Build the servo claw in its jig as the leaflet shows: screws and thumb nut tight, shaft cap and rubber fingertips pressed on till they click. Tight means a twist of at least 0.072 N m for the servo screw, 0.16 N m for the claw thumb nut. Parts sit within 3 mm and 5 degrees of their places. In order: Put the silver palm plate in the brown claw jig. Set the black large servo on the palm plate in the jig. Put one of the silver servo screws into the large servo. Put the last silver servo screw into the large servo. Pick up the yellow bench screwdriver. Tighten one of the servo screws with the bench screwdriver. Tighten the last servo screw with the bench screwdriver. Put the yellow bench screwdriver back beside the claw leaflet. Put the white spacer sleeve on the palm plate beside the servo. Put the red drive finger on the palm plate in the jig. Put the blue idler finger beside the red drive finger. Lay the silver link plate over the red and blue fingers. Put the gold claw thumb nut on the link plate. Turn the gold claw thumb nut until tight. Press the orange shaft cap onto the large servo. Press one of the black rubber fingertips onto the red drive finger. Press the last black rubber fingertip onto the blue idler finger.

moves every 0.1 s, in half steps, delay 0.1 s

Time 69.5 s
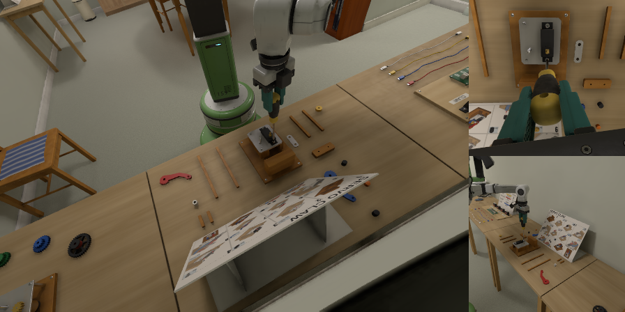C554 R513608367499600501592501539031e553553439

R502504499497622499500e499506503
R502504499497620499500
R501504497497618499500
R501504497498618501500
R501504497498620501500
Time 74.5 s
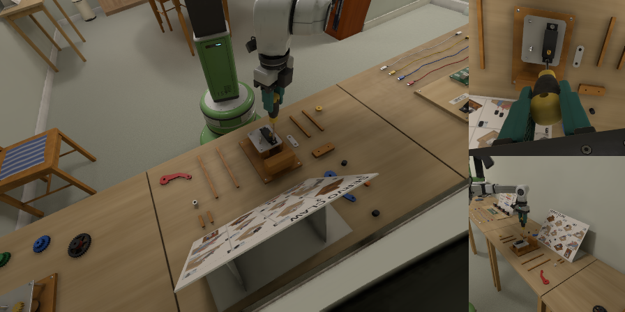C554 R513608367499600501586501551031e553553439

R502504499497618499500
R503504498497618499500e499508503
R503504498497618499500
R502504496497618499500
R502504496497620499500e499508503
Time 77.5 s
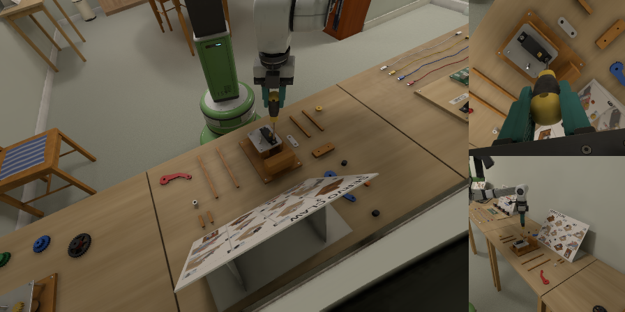C554 R514607367500600500600500501031e550567439

R494500499500378500500
R496500498500376500500
R496500498501378502500e487530492
R496498498500382500500e497506495
R498498497500386500500e502492496
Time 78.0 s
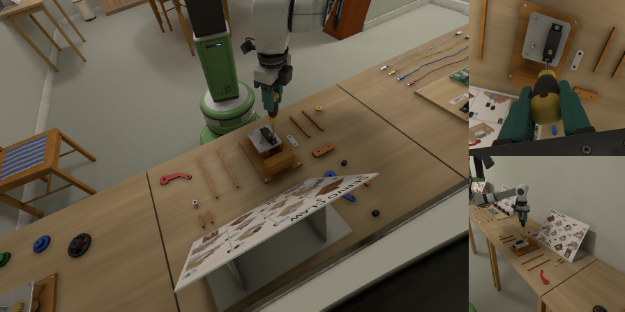C554 R512607367500600500544500590031e547573437

R499498496500388500500e509478499
R499500496500388500500e503490498
R501500497500386500500
R501500497500382500500e488528493
R501502497500410500500e492516496
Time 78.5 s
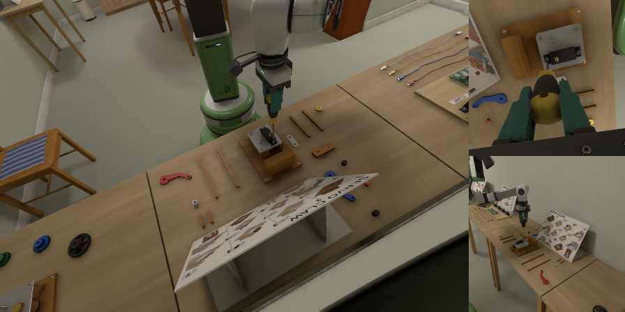C554 R513607366500600500444500583031e547574436

R499504498500458500500e500498500
R498506501500520500500e520450508
R499504503500578500500e534402511
R501504504500612500500e527416511
R499504506500622500500
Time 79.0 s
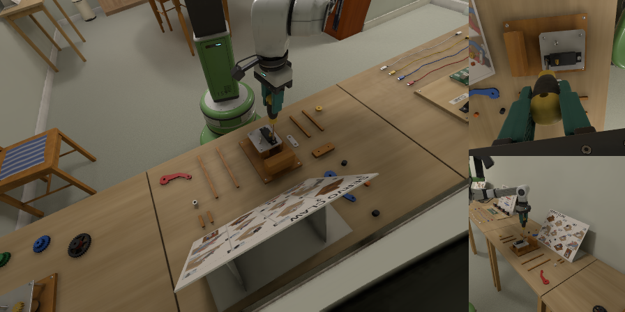C554 R512608366499600500470500595031e551560438

R501504504499624498500e507476507
R502504506499624498500
R503504505499624498500e504480507
R504504502499624498500
R506504501499624498500e504478502
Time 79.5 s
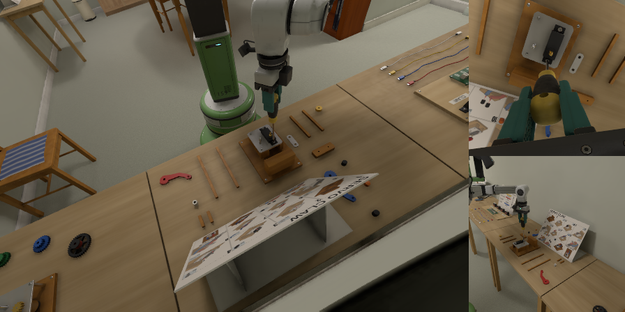C554 R513608367499600500572500569031e553555439

R504504499499622498500
R504504499497620499500e499500503
R504504499497622499500
R503504498497622499500e498508501
R502504496497622499500
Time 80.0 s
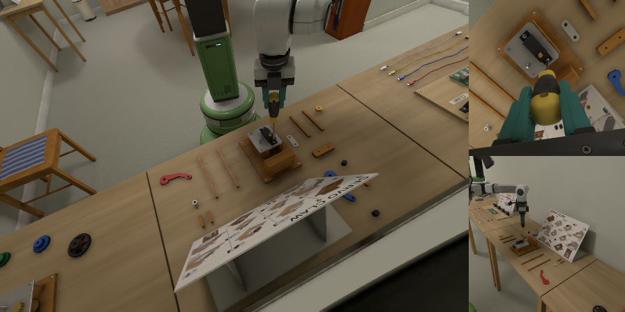C554 R514608367500600501594500467031e553553440

R504504495498620501500
R504504495498618501500e498508501
R501504494498618501500
R499504496498620501500
R498504494498620501500
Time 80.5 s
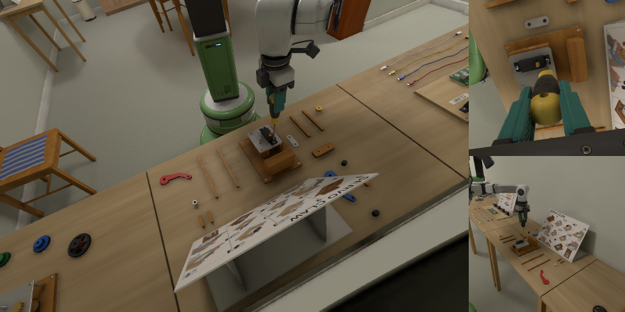C554 R515608366500600501516501401031e553553439

R497504495498618501500
R497504495498620501500e499510498
R496504498498622501500
R496504498498612501500
R497504499499570503500
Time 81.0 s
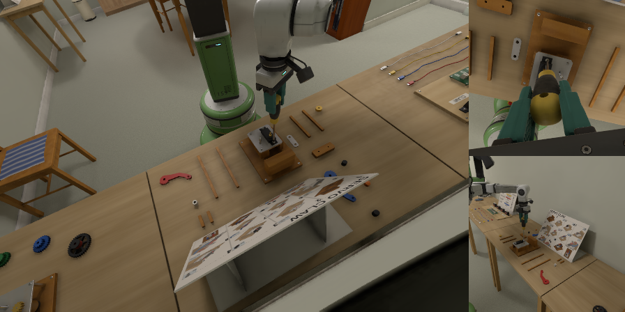C554 R514608365500600500422500438031e553552438

hold
hold
R498502501500494500500
R500498500500452500500
R503494501501406502500
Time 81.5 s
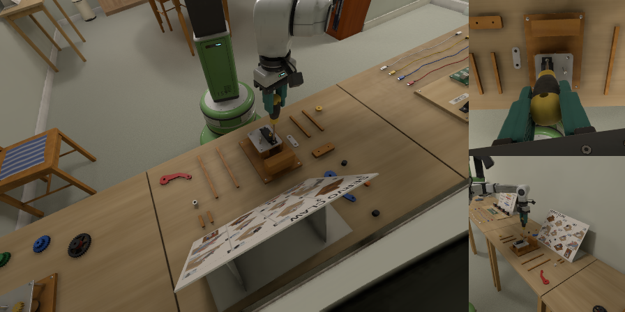C554 R514608365500600500424500435031e553553438

R504492502501382502500e500512507
R503494505500378500500e499508506
R502498506500378500500
R499500506500378500500
R499500506502378499500e497520502
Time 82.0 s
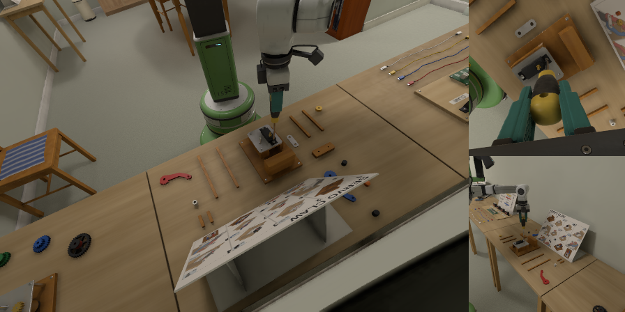C554 R515607366499600500523500403031e552557440

R497500507502378499500
R496498505502376499500e497516499
R495498503500376500500
R494498502500378500500
R494500502500378500500e492524496
